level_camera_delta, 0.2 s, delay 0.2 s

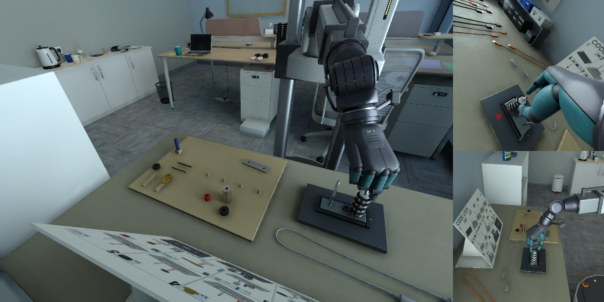R 279 333 304, 8 100 0, 4 -1 -100, 11, tips 15 26 122, 15 69 123, 6 36 86, -9 31 78, -18 33 70. Base. Camera 443, -3 59 81, 100 6 0

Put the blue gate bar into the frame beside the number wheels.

R444474534500507500496t500504499i500497500m500501500r500500499l500500501 B500500500
